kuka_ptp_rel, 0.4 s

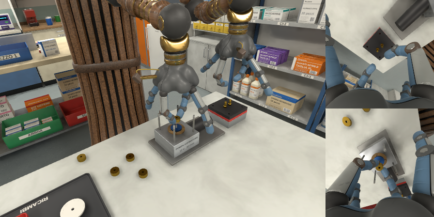R joints -87 50 84 73 -50 -83 -116, 532 231 118, 0 0 -100, -63 77 0, 16, tips 0 -18 179, 119 0 176, 0 18 178, -119 0 176. L joints -65 -33 73 117 32 -103 117, 429 472 155, 0 0 -100, 40 -92 0, 41, tips 0 30 163, 146 0 158, 0 -30 163, -143 0 160. Torso joints 601. Camera 1040 97 472, -84 15 -52, 21 98 -5

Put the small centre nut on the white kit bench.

R: PTP_REL {A1 -1.36, A2 2.37, A3 -0.86, A4 5.85, A5 -1.83, A6 -4.93, A7 -2.53}
R: GRIP(1.2)
R: SET_index({index_x -3.1, index_y 0.0, index_z 1.0})
R: SET_ring({ring_x 1.5, ring_y 0.0, ring_z 0.3})
L: GRIP(40.6)
